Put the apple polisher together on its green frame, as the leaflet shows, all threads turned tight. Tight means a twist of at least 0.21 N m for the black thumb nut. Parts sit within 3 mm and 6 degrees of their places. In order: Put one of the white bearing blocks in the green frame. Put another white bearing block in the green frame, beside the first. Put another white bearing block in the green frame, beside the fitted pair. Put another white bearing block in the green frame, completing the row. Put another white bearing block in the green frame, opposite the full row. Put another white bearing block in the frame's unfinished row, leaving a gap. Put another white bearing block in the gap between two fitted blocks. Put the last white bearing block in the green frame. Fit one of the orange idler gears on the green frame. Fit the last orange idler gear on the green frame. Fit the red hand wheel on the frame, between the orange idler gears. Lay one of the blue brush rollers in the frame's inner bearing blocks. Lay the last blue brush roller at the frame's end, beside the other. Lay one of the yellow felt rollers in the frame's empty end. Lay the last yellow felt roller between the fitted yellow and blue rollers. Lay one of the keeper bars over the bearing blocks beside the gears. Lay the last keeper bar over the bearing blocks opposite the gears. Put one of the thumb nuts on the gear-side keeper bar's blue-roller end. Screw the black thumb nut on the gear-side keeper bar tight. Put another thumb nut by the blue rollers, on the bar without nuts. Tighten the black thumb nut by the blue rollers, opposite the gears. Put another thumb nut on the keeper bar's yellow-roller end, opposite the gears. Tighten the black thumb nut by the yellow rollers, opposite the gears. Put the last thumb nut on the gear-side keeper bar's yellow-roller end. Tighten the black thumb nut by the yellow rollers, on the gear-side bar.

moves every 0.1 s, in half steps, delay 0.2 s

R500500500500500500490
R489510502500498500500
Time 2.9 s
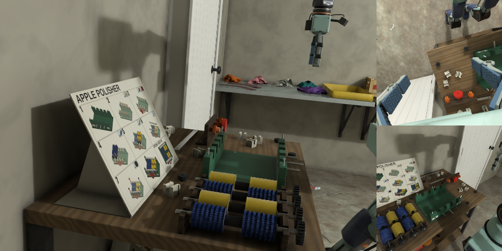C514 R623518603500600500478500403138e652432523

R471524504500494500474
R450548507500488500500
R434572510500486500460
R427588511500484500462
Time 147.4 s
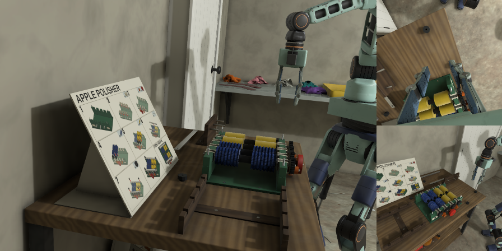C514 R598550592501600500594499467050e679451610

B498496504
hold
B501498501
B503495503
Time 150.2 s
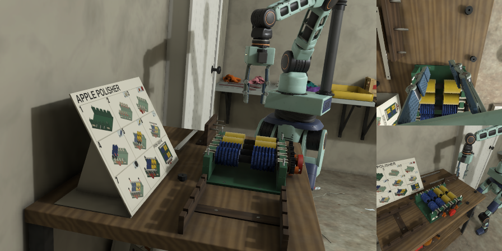C514 R565550583501600500600499509050e631451633

B508481515
B506485512
B504489509
B503493506
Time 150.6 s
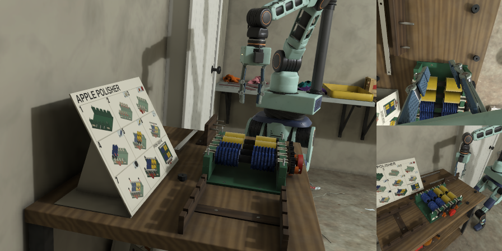C514 R561550581501600500599499514050e625451634

B502496503
hold
hold
hold
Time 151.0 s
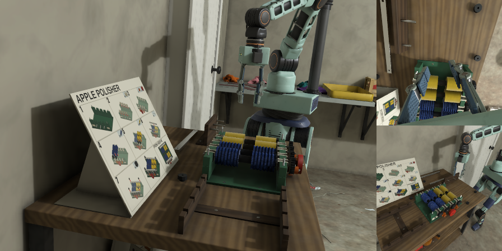C514 R560550580501600500599499515050e623451634

hold
R500496500
R501478507
R502458520
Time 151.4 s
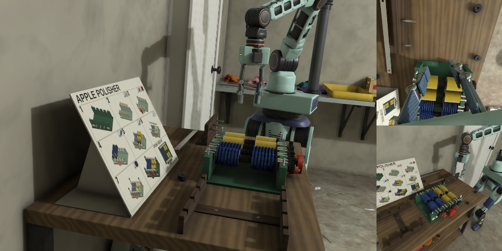C514 R560550580501600500599499515050e623451634

R503452551
R504456582500502500500
R505458605
R506462612500504500500e493442616
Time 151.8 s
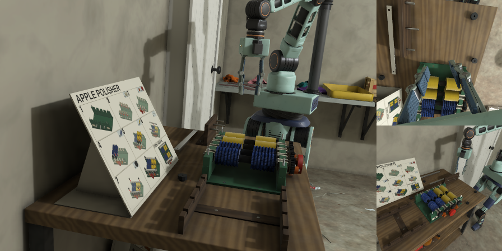C514 R561540591501600500599499514050e625444645

R502474595
R497484569500502500500
R497488556
R497484556501502501500e452478596
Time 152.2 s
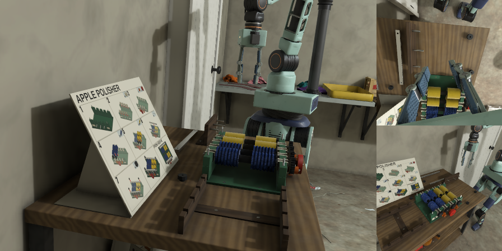C514 R561534611500600498599500512050e622434667

R490494557501506499500e405484619
R478506557500506497500e393496617
R468508555497508500500e425506593
R470508556499508501500
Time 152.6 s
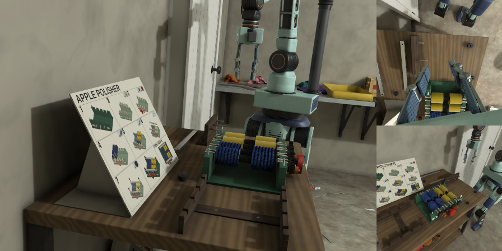C514 R559533623501600498600499510050e605431691

R452524554499510501500
R422546551496516501490e474506507
R403560544493520501500e435518517
R399566534493518501500e405530528
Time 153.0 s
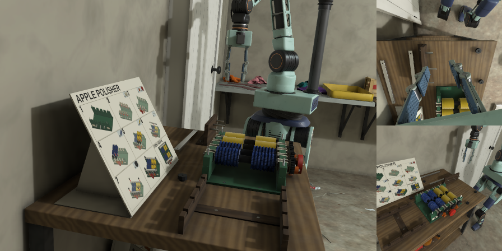C514 R547539635500600495600500500050e597432700

R400574517494518502500e393540521
R402580499494518502500
R411580472494516502500
R422578446496514501500
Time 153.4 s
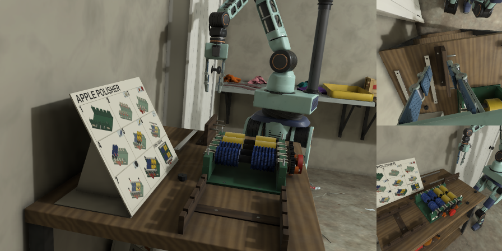C514 R526555639499599490599500487040e574441705

R438574418497510503500
R455566401497508503500
R468558392e437560423
R474554389498504504500e445560420
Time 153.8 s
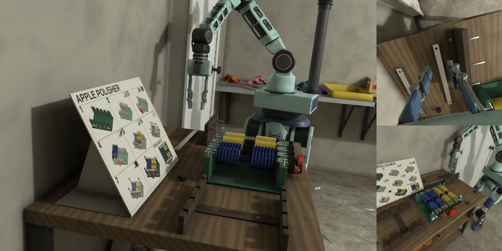C514 R512571624499599488598499479040e553455695

R479546404e460554428
R485534425497502503500e476540443
R491518454
R496506480
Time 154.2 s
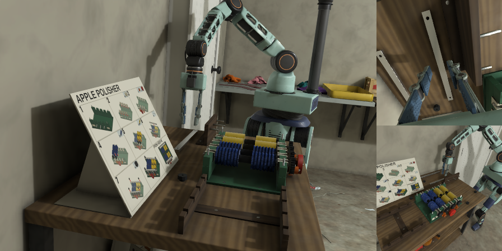C514 R507581604498599488597499477040e544467680

hold
R499498499
hold
R500516497
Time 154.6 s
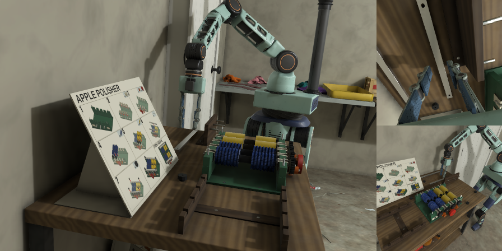C514 R507582602497599487597500477040e543468678

R500542494
R500556492
R498552491
R499532496
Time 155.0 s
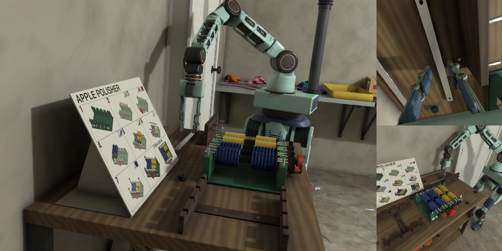C514 R507590601497599487597500477040e541472675

hold
R503502500
R501500499500500500472
hold
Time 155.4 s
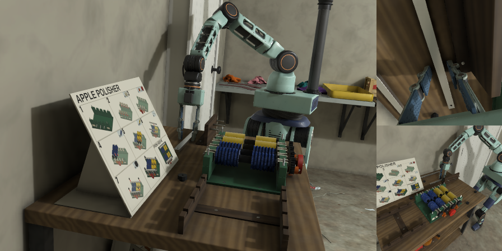C514 R507594600497599486597500477040e540474674

R500500500
hold
hold
hold
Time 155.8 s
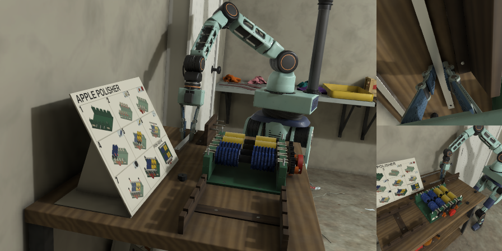C514 R507594600497599486597500477020e540474674

hold
R500500500500500500490
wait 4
R500472500
R500442500
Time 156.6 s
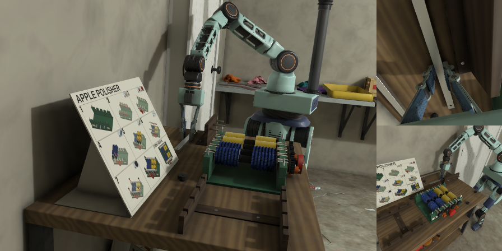C514 R507594600497599486597500477020e540474674

R504408496e523460520
R512392487e529454517
R535402458e535458491
R562426429e535470464
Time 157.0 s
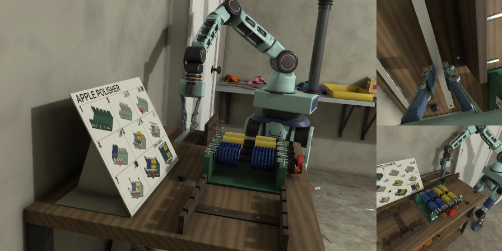C514 R507580599497599486597500476020e545466677

R580454410e532484445
R582470406e528494438
R585480403e525502432
R585486403e525508432
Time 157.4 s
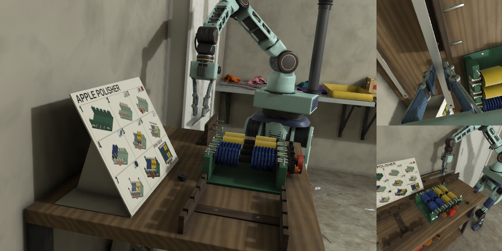C514 R521565584497599487597500476020e552461667

R588490403e525512429
R586492404e528518427
R586492404
R585492403497498500500
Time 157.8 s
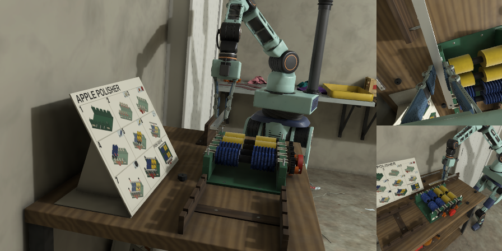C514 R540562563497599487597500476020e558464651

R588492400
R586498404
R585504406
R579512411e548558422
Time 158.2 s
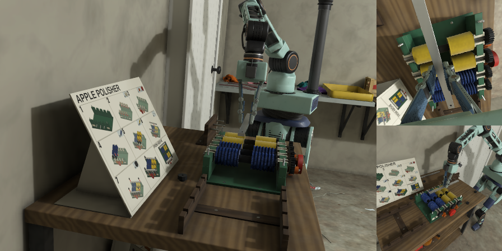C514 R558561541497599487597500477020e568471633

R558524435499498501500
R535530461
R514518482
hold
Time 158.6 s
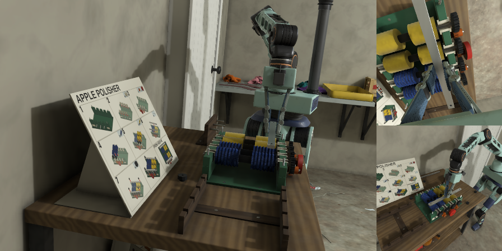C514 R573565525497599487597501478020e577482620

R500498500
hold
R501498499501500499500
R509500492
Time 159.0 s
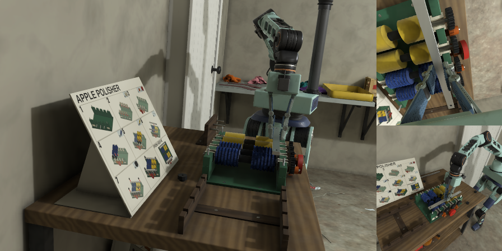C514 R574567523497599486598500478020e577483620

R519504486504500499500
R524506482504502499500
R522504480504502499500
R512502489
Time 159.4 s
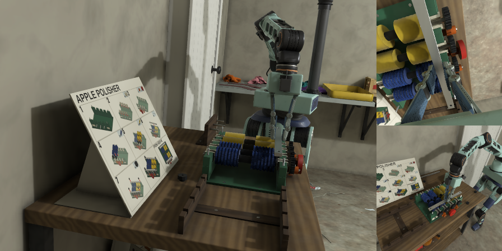C514 R577567521498599489597500478020e581487615

R504504496
R499512501
R499518501
hold
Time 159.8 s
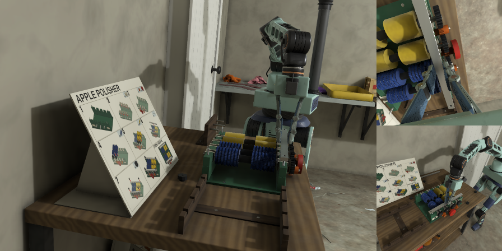C514 R579568519498599490597500477020e583490614

hold
R501508504
R501504507
R497502505
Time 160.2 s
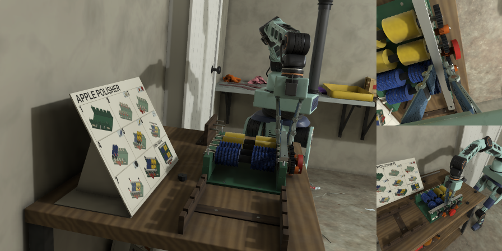C514 R579569519498599489597499477020e582490614

R494502500
R495502494
R499502493
R503502495
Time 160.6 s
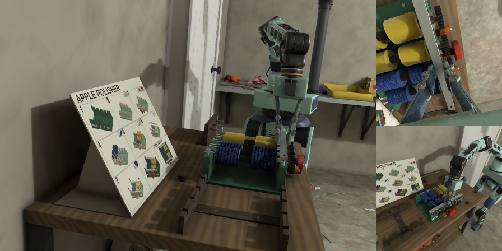C514 R579569519498599490597499477020e582490614

R507502496
R508502500
R507502505
R501502507
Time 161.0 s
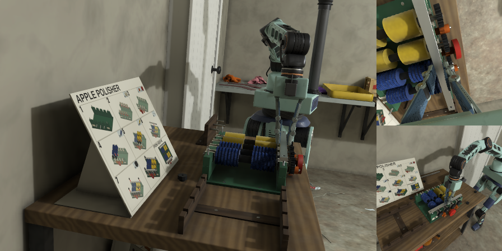C514 R579569519498599490597500477020e584491613

R497504508
R494506502
R497510497
R498512494
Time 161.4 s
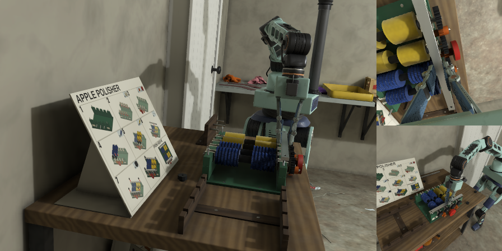C514 R580569520498599490597499477020e582489614

hold
hold
R492500500
R483488502
